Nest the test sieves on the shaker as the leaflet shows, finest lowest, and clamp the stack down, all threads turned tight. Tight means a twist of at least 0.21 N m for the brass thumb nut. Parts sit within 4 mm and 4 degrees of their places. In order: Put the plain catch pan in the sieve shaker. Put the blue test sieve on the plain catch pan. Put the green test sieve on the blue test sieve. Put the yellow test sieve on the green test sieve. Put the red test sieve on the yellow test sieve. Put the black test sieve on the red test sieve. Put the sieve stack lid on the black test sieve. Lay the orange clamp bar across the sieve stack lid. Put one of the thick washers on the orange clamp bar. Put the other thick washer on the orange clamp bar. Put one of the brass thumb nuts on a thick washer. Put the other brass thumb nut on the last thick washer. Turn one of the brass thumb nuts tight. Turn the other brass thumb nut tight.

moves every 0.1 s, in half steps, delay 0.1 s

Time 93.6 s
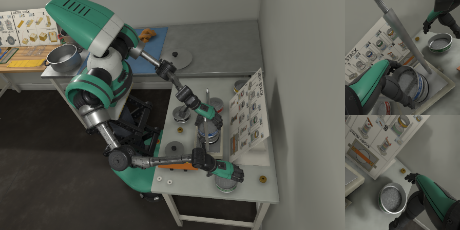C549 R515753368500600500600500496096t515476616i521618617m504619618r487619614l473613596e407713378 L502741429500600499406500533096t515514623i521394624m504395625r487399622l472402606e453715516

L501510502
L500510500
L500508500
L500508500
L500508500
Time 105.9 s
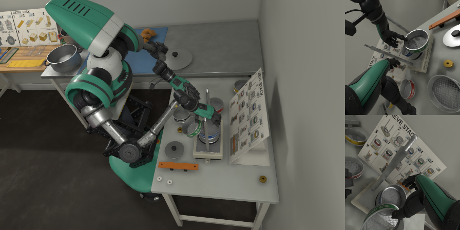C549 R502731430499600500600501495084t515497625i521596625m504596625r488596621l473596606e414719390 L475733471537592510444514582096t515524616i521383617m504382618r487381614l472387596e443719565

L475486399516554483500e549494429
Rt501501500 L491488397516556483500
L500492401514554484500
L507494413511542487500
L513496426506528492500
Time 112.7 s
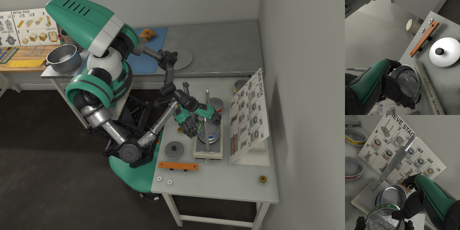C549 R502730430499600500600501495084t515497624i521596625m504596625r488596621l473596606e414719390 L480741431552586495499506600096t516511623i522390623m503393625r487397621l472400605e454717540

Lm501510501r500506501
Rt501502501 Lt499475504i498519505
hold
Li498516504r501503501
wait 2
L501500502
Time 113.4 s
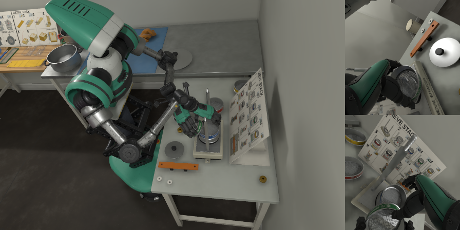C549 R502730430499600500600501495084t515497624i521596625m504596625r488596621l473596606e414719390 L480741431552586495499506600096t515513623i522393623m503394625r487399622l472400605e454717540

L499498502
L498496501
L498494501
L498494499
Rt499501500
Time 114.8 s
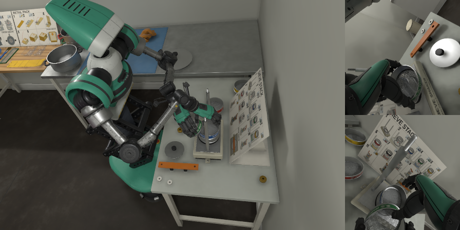C549 R503731430499600500600501495084t515497624i521596625m504596625r488596621l473596606e414719390 L480740432551586495499506600096t515513623i521393623m504394625r488399622l472400605e455717540

R498490501
R498478501
R500462500
R502450499
R506426498t500499500
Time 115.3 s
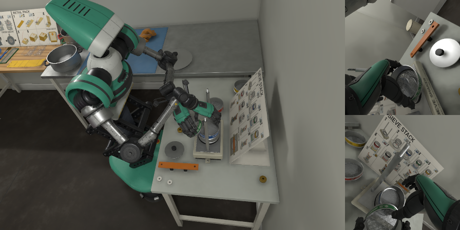C549 R503724430499600500600501495083t515498624i521596625m504596625r488596621l473596606e416717390 L480740432551586495499506600096t515513623i521393623m504394625r488399622l472400605e455717540

R508406498t500499500
R509394495
R507396488
R500408463
R494426431 L498496501
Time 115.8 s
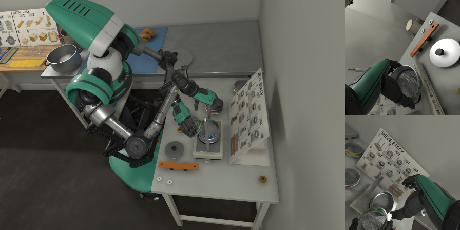C549 R504700427499600500600501495084t515497624i521596625m504596625r488596621l473596606e427707391 L480740432551586495499506600096t515513623i521393623m504394625r488399622l472400605e455717540

R485454400 L494480500
R480478387502500499500 L489464499499500502500
R474504383509498495500 L487452497497494505500
R471522388518498489500 L489450499496484509500
R468548399530496481500 L499458496493468519500
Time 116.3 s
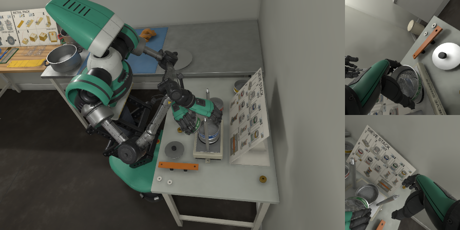C549 R499696401503600506600497496084t515497624i521596625m504596625r488596621l473596606e415707379 L478732432549587496495507600096t515513623i521393623m504394625r488399622l472400605e456716537

R468566411541494476500 L511474493490454525500
R469580423548494472500 L521488492488446530500
R470584429552494471500 L527494493488446530500i499514504r500504501
R471588433552494471500 L538498496488446530500e493502460
R471586433550496472500 L545500496488448530500e496498462
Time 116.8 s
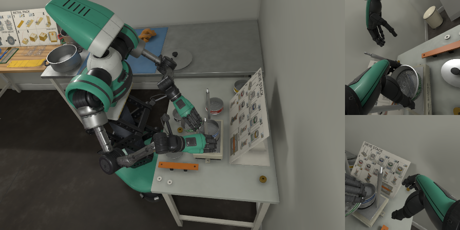C549 R491715382524586545597475496084t515497624i521596625m504596625r488596621l473596606e389725383 L482729430525597504451509587096t515513623i522392623m504394625r487399622l472400605e453718527

R473586437548496472500 L553502498489452528500e499496465
R476582440547496473500 L560504498490458525500
R482562455536496480500 L568506498491464519500
R488540472524496487500 L566506499492470517500
R495518489 L552506500494478510500
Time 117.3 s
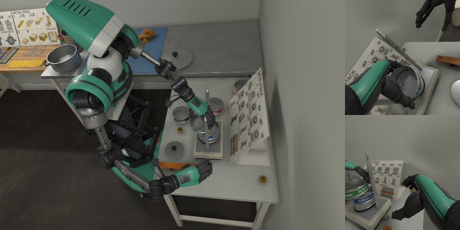C549 R486731371538559571590458487084t515497624i521596625m504596625r488596621l473596606e386731392 L497731429502600501423501563096t515513623i522392623m504394625r487399622l472400605e453716519

L534502501497488505500
R501498502500500500500 L517500502498494501500
L506498500
hold
L500500500500500500500
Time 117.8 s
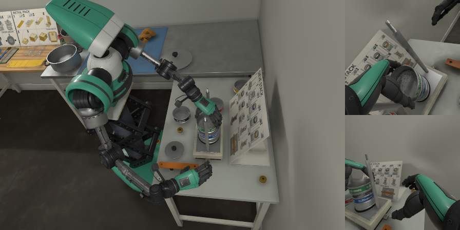C549 R486732370538558572590458487084t515497624i521596625m504596625r488596621l473596606e386731392 L502732429500600499419500558096t515513623i522392623m504394625r487399622l472400605e454715517

hold
Lt500475504r501503500
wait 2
L500500500
L502504499499500502500
L502508499497500505500
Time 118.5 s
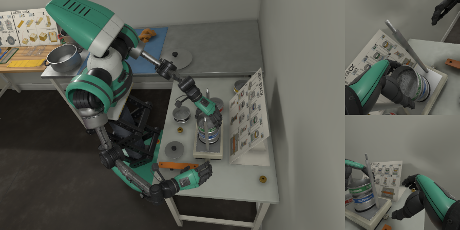C549 R486732371538558572590458487084t515497624i521596625m504596625r488596621l473596606e386731392 L502732429500600499419500558096t515513623i522392623m504394625r487399622l472400605e454715517

L502510499497500505500
L502510499499500504500
L500510500499500502500
L500510500
L501510502
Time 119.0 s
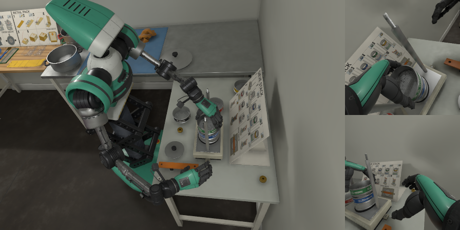C549 R486732371538558572590458487084t515497624i521596625m504596625r488596621l473596606e386731392 L502735429496600498419498558096t515513623i522392623m504394625r487399622l472400605e453716517

L501510502
L498510501
L498510501i498515504r501504501
L498508501
L500506500
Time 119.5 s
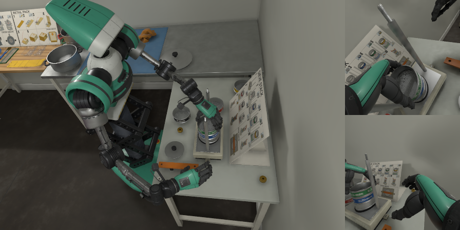C549 R486732371538558572590458487084t515497624i521596625m504596625r488596621l473596606e386731392 L502737429496600498419498558096t515513622i521392623m504394625r487399622l472400605e452717518

hold
L500498500
hold
hold
hold
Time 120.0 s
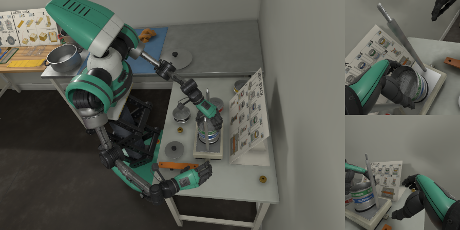C549 R486732371538558572590458487084t515497624i521596625m504596625r488596621l473596606e386731392 L502737429496600498419498558096t515513622i521393623m504395625r488399622l472400605e452717518

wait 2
Lt500479504i499512503m501507501
Lt500492503i499505502m500503501r500501500l500499500
L498496501t500501500i500499500m500499500r500499500
Li500499499
L500496500t501500500i500498499m500498499r500498500l500499499
L500494500t500501500i500495498m500497499r500497500l500498499
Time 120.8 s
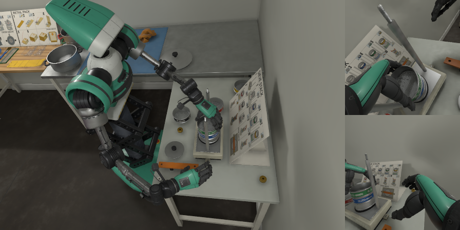C549 R486732371538558572590458487084t515497624i521596625m504596625r488596621l473596606e386731392 L502737429496600498419498558096t515516622i521391623m504393625r487398622l472400604e453717518

L500478500t500502499i500495497m500495497r500495499l500496498
L500460500t500509494i500489492m500491494r500489495l500488492
L500440500t501510494i499494495m500490493r500488494e529466498
L502424499500498500500t499506495i500494494m500493496r500489494e537456498
L506404500500496500500t499501498i500498498l500495496e544438494
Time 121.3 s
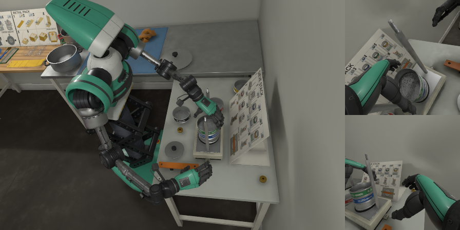C549 R486732371538558572590458487084t515497624i521596625m504596625r488596621l473596606e386731392 L502728429496600498419498558096t516525616i521383617m504383619r487385617l472388597e457711517

L508392498500494500500t499499500i501500500e548422493
L514384505502490499500i500501501e555402504
L520392519502488499500e553398519
L533422551500486500500e545414550
L540460580500484500500e530446573
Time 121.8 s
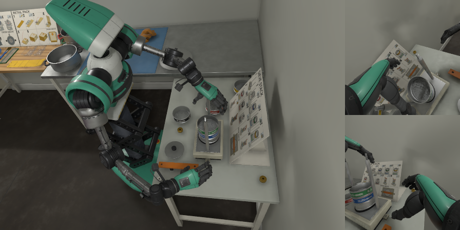C549 R486732370538558572590458487084t515497624i521596625m504596625r488596621l473596606e386731392 L506702431497600498414499552096t515524616i521382617m503381618r487381615l472384594e469689520

L546502599500482500500e512490584
L544528602500484500500e499518581
L542542601502486499500e490528579
L542544601502486499500e486526578
L542544601502486499500e483526573
